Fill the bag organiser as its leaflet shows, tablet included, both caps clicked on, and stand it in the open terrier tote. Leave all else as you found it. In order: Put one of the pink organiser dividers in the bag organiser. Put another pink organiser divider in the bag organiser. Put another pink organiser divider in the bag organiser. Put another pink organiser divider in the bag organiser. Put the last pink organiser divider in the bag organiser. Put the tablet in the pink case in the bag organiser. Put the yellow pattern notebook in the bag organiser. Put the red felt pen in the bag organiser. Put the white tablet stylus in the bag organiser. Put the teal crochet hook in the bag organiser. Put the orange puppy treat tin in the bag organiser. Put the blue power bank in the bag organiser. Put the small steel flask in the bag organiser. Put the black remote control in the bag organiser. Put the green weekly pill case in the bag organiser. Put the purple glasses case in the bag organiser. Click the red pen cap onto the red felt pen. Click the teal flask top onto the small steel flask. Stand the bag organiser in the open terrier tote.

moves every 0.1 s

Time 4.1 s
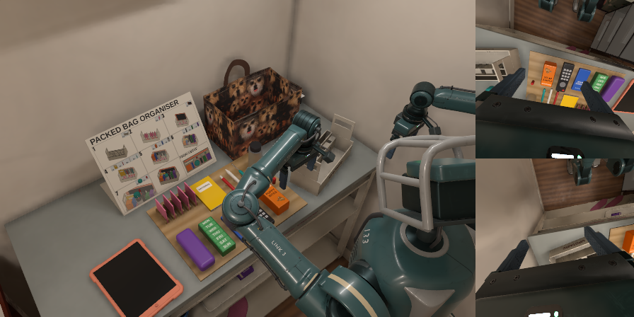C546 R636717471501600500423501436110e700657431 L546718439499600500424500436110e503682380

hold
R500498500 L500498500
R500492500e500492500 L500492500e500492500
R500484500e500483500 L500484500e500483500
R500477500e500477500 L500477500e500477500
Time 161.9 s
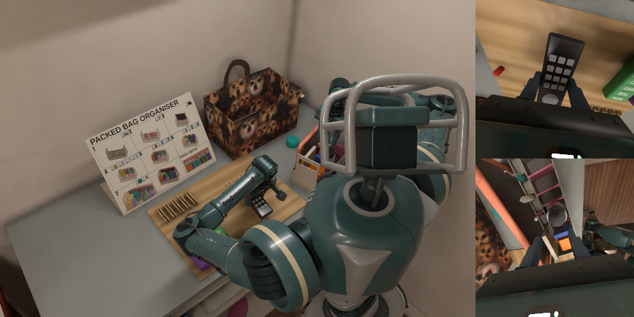C546 R580727493499600500563500423051e651676470 L515760452486596525420503441051e471716385

R450462487500540500500e457485521 L495468525529506516500e496494501
R447467487500543500500e452485519 L494467526530507516500e492491500
R446470486499544500500e449486516 L494467525529507516500e492490501
R446470486499545501500e447484512 L495464525529506516500e493489501
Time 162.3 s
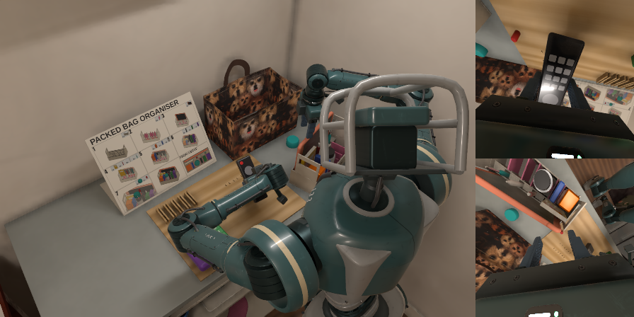C546 R559712488499600500509500400051e632670478 L513746463470572563413507451051e468712385

R446470485500545500500e446482507 L496464523529506516500e496493501
R447471485500544500500e446481503 L496463523530506516500e496494501
R447473486500544500500e446481498 L497463522530506516500e497494501
R447476486500544501500e447481494 L497463521529506516500e498494502
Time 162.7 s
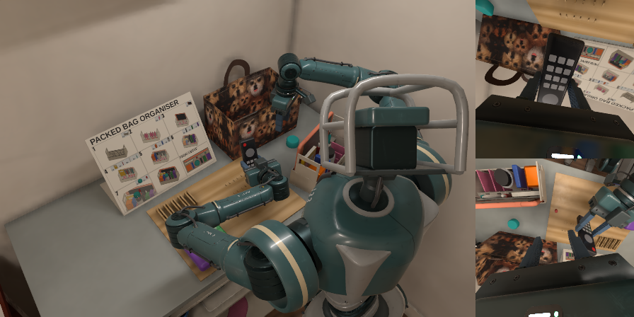C546 R536700482500600500447500415051e609662480 L512731472465531588408505461051e466709386

R447480486500544501500e448483489 L498468517524505514500e498495502
R449484487500542501500e450486486 L499476513519504510500e499497502
R459489489500534501500e460488486 L500486507511503506500
R471493492500525501500e472493489 L500495502
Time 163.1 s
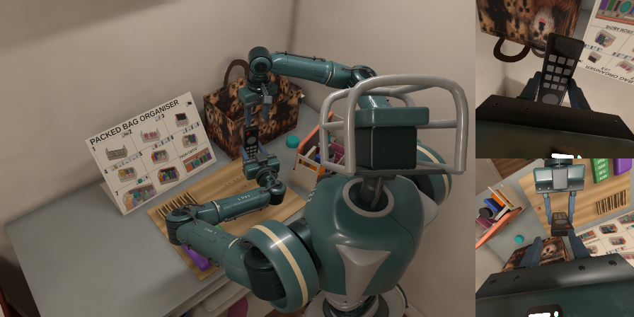C546 R515693477500600500409500458051e588656474 L511721478468500595405500468051e466708387

R485497496500514501500 L500499500
hold
hold
hold
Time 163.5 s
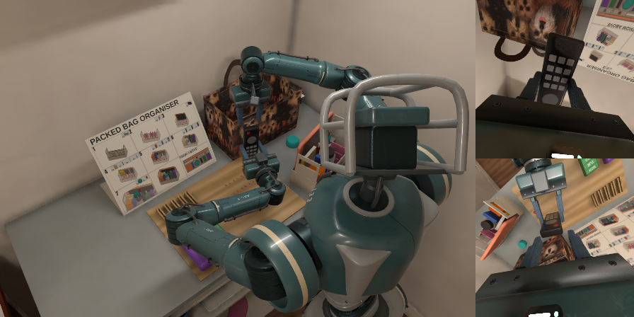C546 R512692476499600500405499469051e584655473 L511720478468500595405500468051e466707387

R500500500500499500515
hold
hold
hold
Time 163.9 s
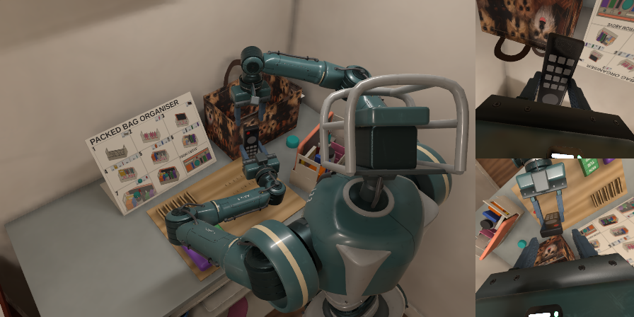C546 R512692476499600500405499469066e584655473 L511720478468500595405500468051e466707387

R501502501
R504511501
R507521502
R505525501499500499500
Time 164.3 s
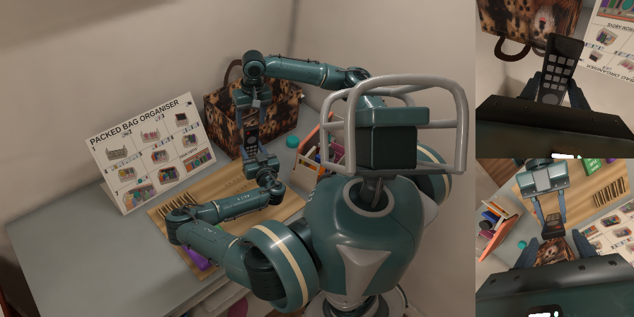C546 R513697476500600500405500469066e586658474 L511720478468500595405500468051e466707387

R502523501
R500514499500499500500
hold
R500500500
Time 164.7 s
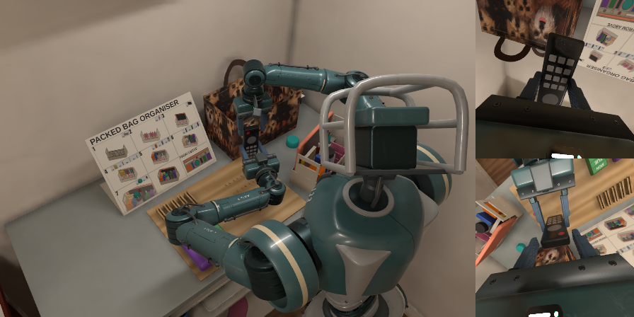C546 R514703476500600500405500468066e587661475 L511720478468500595405500468051e466707387

hold
hold
hold
R500500500500500500460
R500500500500500500460
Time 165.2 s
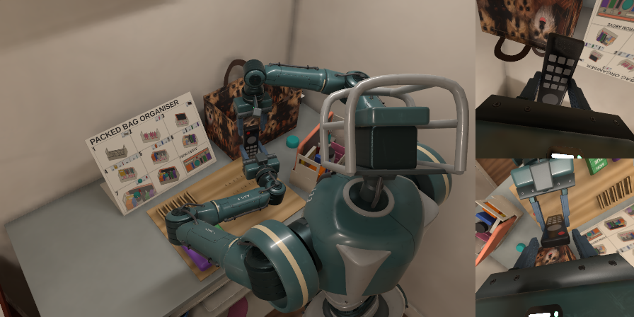C546 R514703476500600500405500468063e587661475 L511720478468500595405500468051e466707387

R500500500500500500460
R500500500500500500460
R500500500500500500490
R500500500500500500490
R501500500500500500490
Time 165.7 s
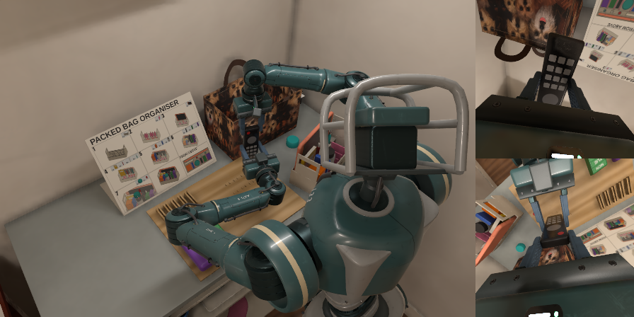C546 R513703476500600499405500468051e587661475 L511720478468500595405500468051e466707387

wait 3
R500500500
hold
hold
L499500500501500500518
hold
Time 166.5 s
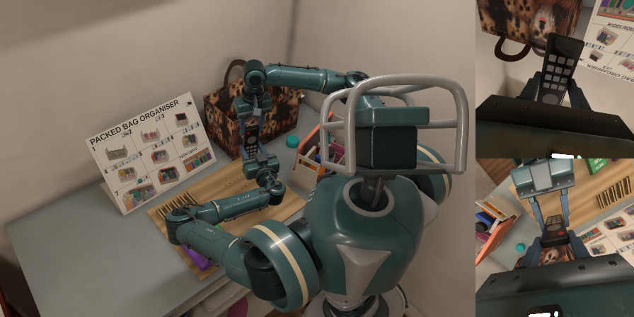C546 R513703476500600500405500468051e587661475 L511720478468500595405499468056e466707387

hold
L501500500
R500499500
hold
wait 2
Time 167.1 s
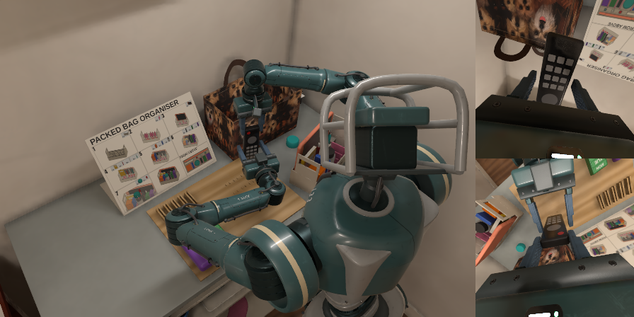C546 R514703476500600499405500468051e587661475 L511720478468499595405500468069e466708387

L502500493499499499500
L505501481
L504505471495499498500
L498510467489498495500e490503486
